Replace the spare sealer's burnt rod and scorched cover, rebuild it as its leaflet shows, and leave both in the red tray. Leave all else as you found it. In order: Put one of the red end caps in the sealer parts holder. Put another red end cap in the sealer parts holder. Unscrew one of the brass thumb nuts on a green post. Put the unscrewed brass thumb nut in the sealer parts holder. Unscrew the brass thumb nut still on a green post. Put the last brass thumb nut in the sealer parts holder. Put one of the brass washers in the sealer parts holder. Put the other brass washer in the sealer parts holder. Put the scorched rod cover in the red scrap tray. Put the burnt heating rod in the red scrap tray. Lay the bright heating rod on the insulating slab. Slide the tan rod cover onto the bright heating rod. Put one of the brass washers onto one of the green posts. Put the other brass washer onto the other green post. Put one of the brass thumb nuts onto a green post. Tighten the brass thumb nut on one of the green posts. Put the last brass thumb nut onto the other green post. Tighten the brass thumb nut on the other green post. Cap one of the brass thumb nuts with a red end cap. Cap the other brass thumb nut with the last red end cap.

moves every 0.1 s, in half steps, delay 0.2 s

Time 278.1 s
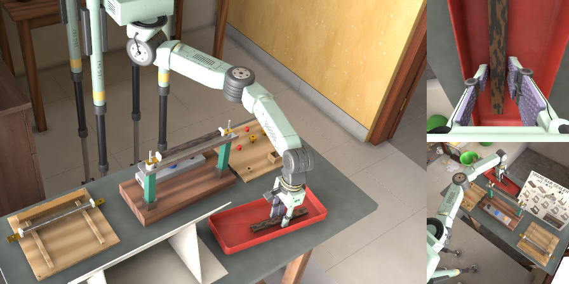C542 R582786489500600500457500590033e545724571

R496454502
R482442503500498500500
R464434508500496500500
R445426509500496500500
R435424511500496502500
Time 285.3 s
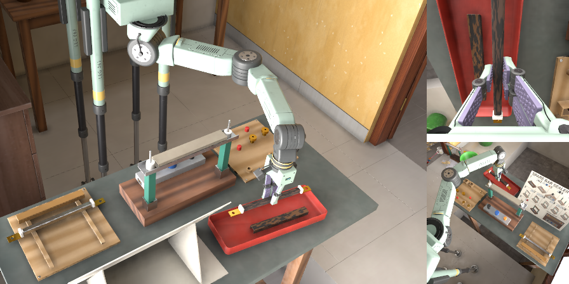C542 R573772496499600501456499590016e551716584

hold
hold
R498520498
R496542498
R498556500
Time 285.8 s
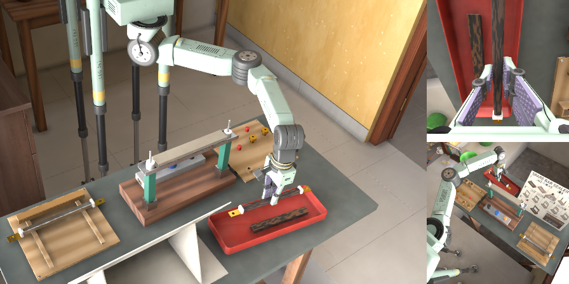C542 R573772496500600500456500590016e551716584

R500552500
R500540500
R498526500
hold
R500502500
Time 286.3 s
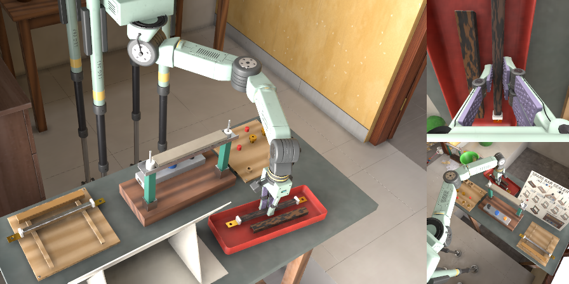C542 R573785496500600501456499590016e551722584

hold
hold
R500500500500498500511
hold
hold
hold
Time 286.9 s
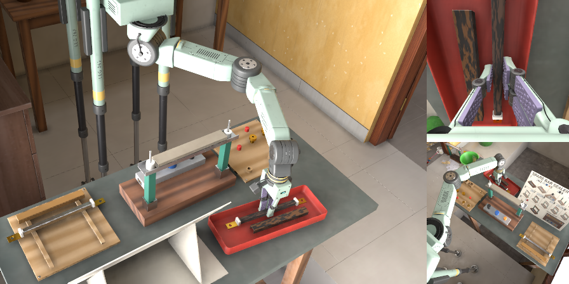C542 R573786496500600500456500590017e551722584

hold
hold
R500486500
R500472500
R500458500
R500450500500500500505
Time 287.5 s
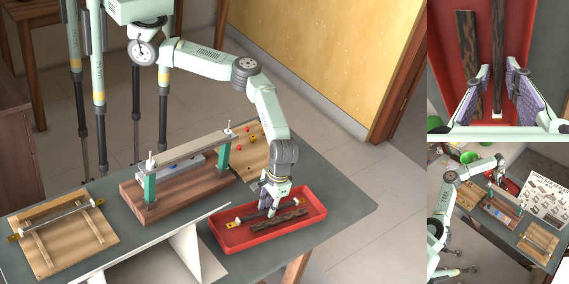C542 R573784496500600500455500590027e551722584

R494432500
R484412497
R468402496500498500500
R454404494
R444406491500498500500
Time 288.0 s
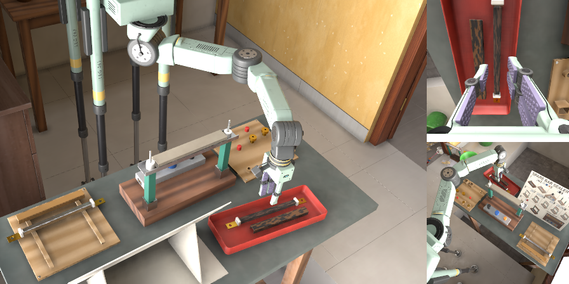C542 R570767496500600500455500589032e551714584

R436412491500498500500
R428418490
R420424490502498500500
R417430488
R415434488500498502500
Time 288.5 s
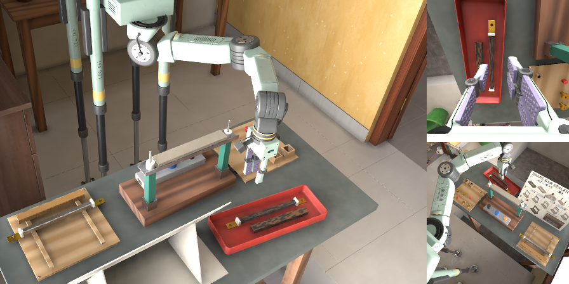C542 R556745494500600500454501589032e548701583

R411436488500496502500
R407440487
R405446487
R405452487500498500500
R399454485
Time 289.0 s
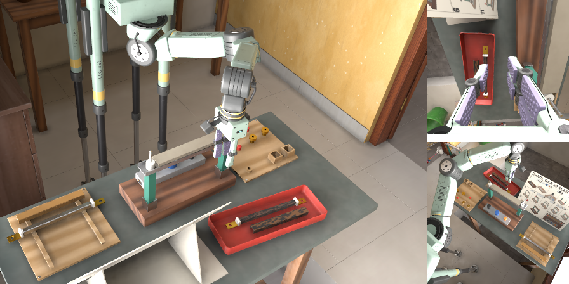C542 R530726491500600500452500588032e542691577

R397460487
R397468487502498502500
R397474485500496502500
R391482485
R389488486500498500500
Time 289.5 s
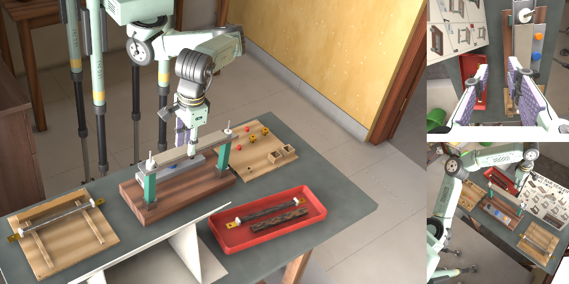C542 R503715487500600500450500587032e532684569

R389498486
R393508487500498500500
R395518487500498502500
R393524487500498502500
R395534487
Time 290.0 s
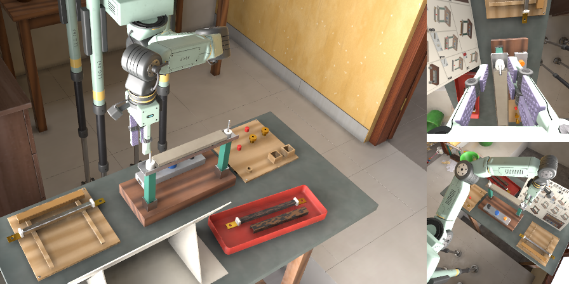C542 R474714484501600500448500585032e520680558

R399544487500498500500
R406552489
R406560489498498502500
R412564490498496502500
R416570490
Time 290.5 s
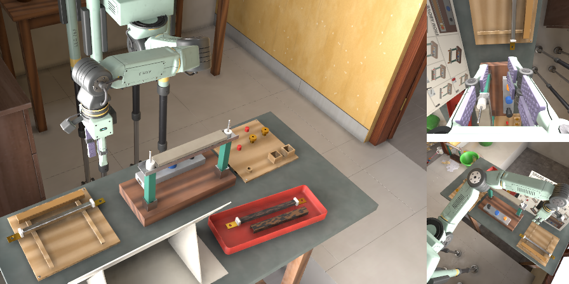C542 R447725481501600501447500585032e506683547

R422578490
R428584492500498500500
R436590493
R444594493498498502500
R456600494498498502500
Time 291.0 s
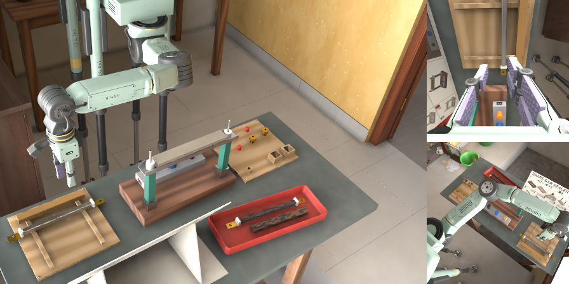C542 R426746478501600501445500583032e494692538

R468598496
R480580499500498500500
R490558499
R498528500
R500510500
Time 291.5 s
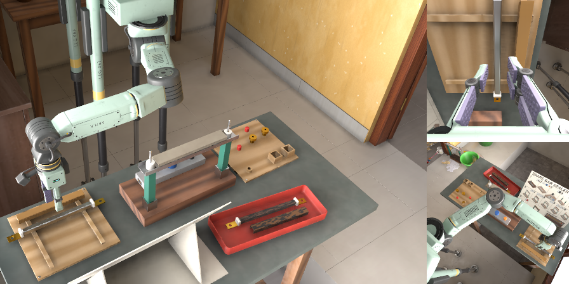C542 R416769477501600501443500582032e488704532

hold
hold
R500518498
R498538496
R498548496
R500544498
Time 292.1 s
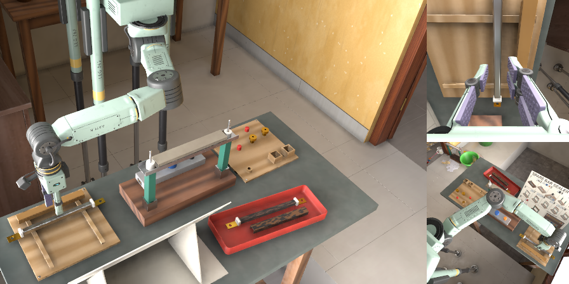C542 R416773477500600500443500582032e488706532

R500532500
R500520500
R500510500
hold
hold
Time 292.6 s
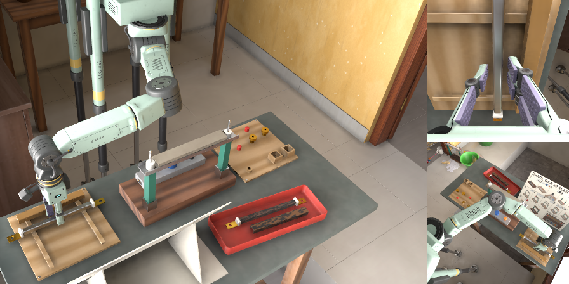C542 R416783477500600500443500582032e487711531

R500500500500500500476
hold
hold
hold
hold
hold
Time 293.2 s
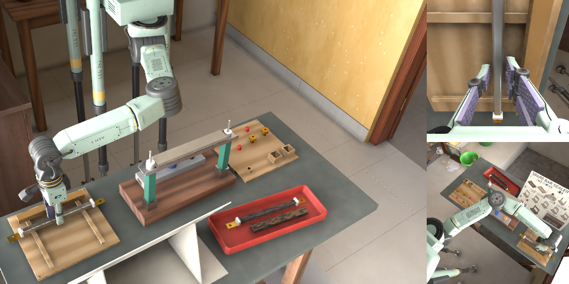C542 R416783477500600500443500582022e488711531

hold
hold
hold
hold
hold
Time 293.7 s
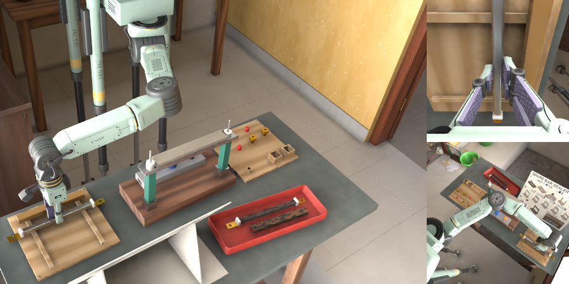C542 R416783477500600500443500582016e488711531

hold
R500486500
R504470500
R522452507
R541440516
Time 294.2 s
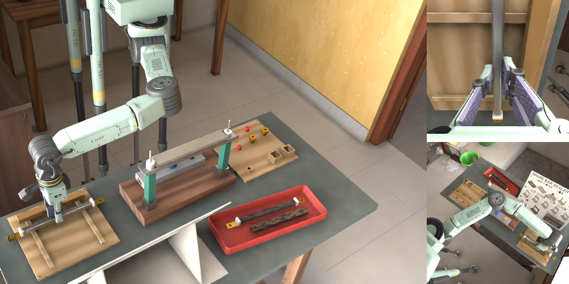C542 R416781477500600500443500582016e488711531

R561430525
R573428530
R578426534
R580424536
R578424538
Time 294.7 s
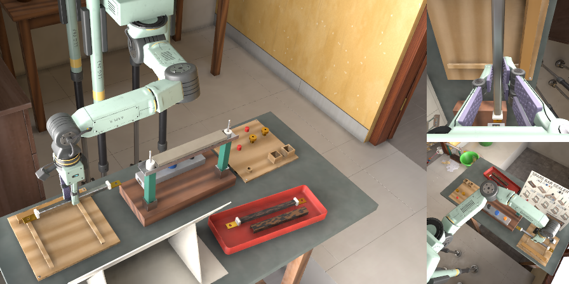C542 R430765482500600499443500582016e500702537

R578424538
R578426538
R578426538
R578424538
R578424536
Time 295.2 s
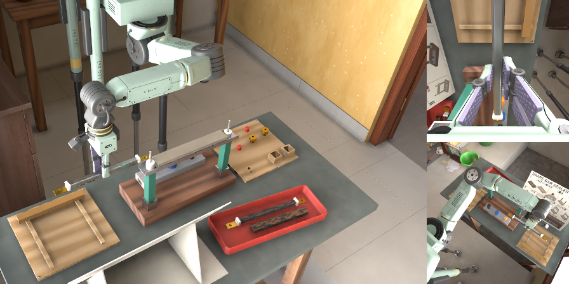C542 R451746492500600500443500582016e517691550

R578426534
R582428534
R586430534
R589436530
R593442527
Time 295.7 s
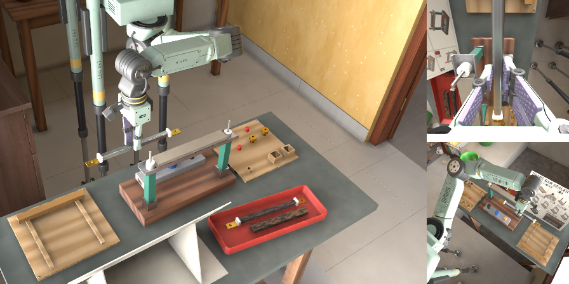C542 R472726501500600500443500582016e530683566

R597450523
R603462519
R603478513
R586496504
R562508499
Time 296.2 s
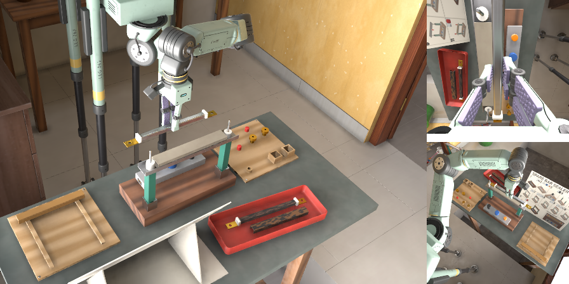C542 R497714507500600500443500582016e538681581

R532516498
R512516499
R500510500
hold
hold
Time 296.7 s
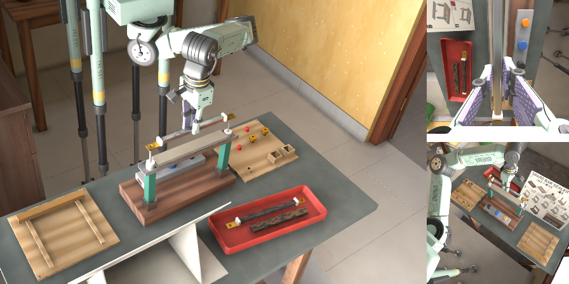C542 R509716507500600500443500582016e542684586

hold
R498502500
R498506500
R498510500
R500510500
R500510500
R500510500
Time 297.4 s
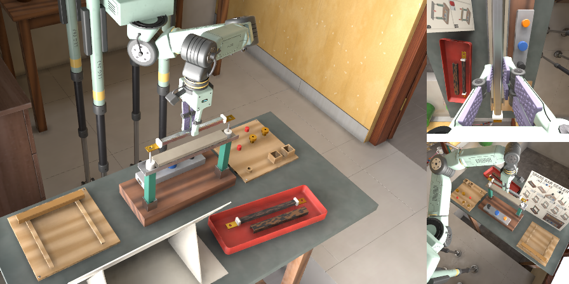C542 R508718507500600500443500582016e543685586

R500512500
R500510500
R500510500
R500510500
R500510500
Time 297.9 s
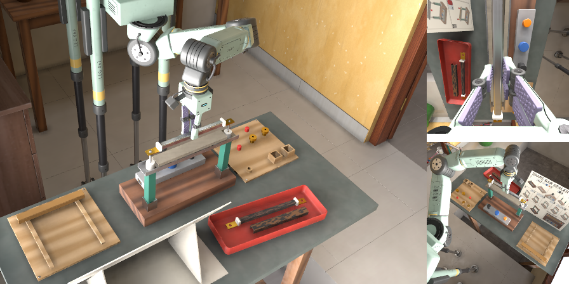C542 R508721507500600500443500582016e544686586

R500510500
R500510500
R500510500
R500510500
R500512500
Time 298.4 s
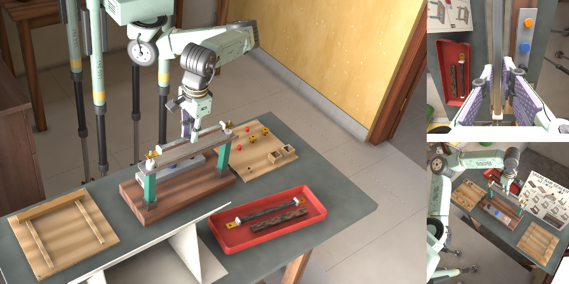C542 R508724507500600500443500582016e544688586

R500512500
R500510500
R500510500
R500510500
R500510500
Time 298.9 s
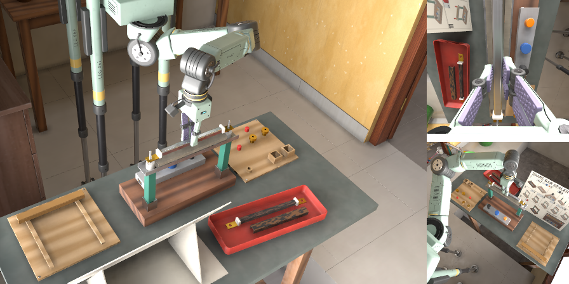C542 R508727507500600500443500582016e545689586

R500510502
R500508502
hold
hold
R500502500500500500511
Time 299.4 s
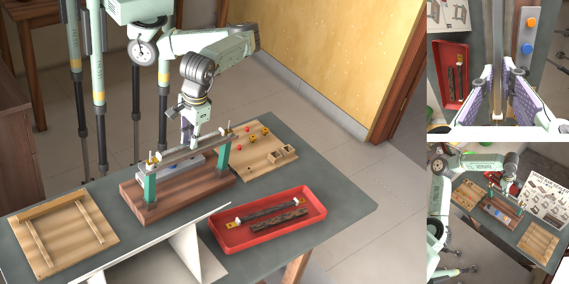C542 R508730507500600500443500582016e546690587

R500500500
hold
hold
hold
hold
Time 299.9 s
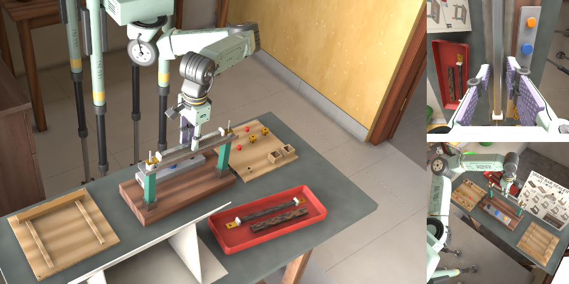C542 R508730507500600500443500582027e546690587

R500476500
R496454500500500500512
R476450503
R450464505
R420478506
R398494505
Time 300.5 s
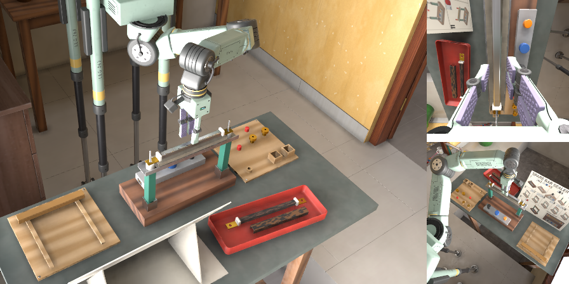C542 R507723507500600500443500582031e544687586

R388510500
R386522494
R392534489
R397542485
R399552481e464532428
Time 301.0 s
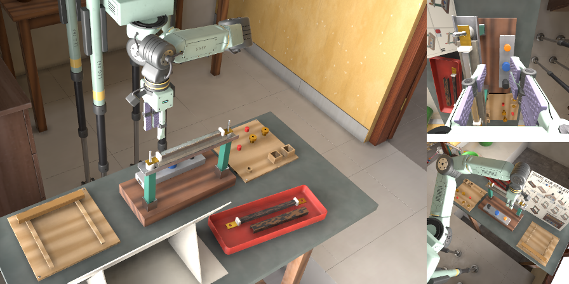C542 R481722508501600500443500582039e536682576

R405556477e464550422
R407562473e458546426
R411564472e451528437
R413566472
R413568470
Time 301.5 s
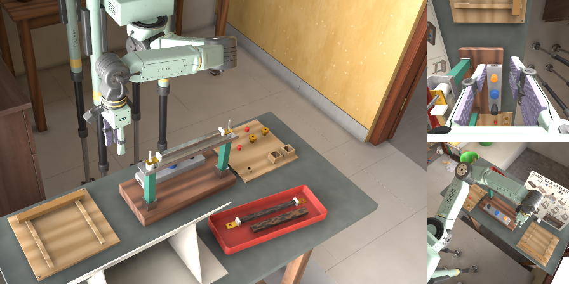C542 R457734504501600501443500582039e525689557

R414572468
R418572468
R419570470
R416572468498498502500
R419572470
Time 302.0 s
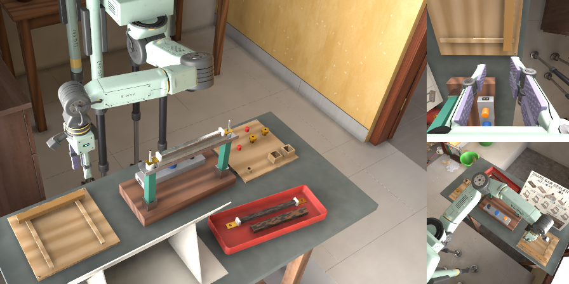C542 R432754495501600501443500582039e508696542

R425570472
R443558479
R463542488
R484522493
hold
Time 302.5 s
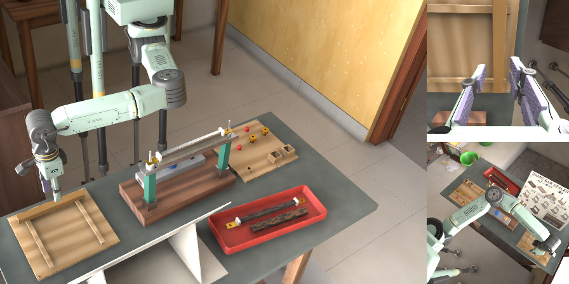C542 R411772489501600501442500582039e490706532

hold
hold
R500522498500502500500
R498542496
R498544496
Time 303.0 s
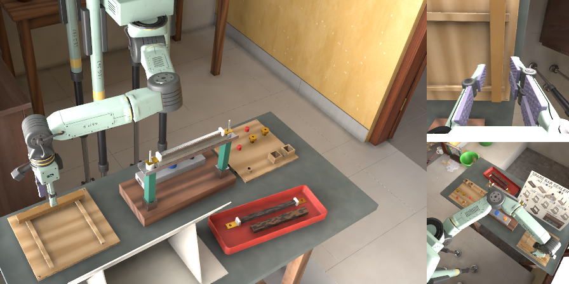C542 R409775488500600500442500582039e488707532

R500526498
R500512500
hold
hold
R502500498500500500478
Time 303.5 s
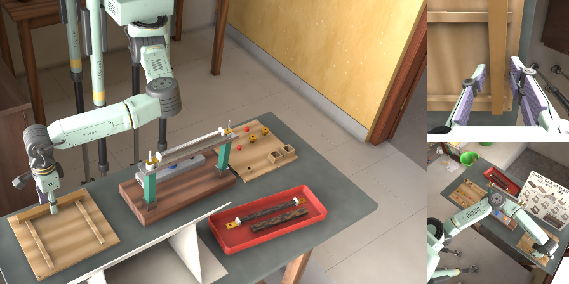C542 R409783487500600500443500582039e487711531

hold
R500500500
hold
hold
hold
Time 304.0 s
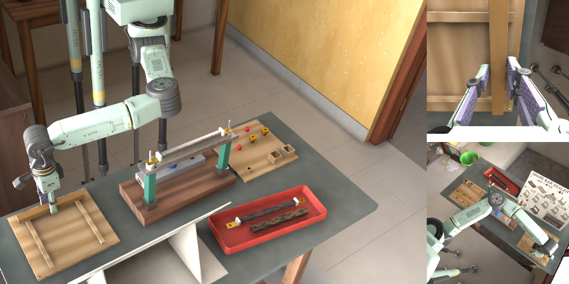C542 R409783487500600500443500582024e487712531

hold
R500500500500500500493
R500500500500500500504
hold
hold
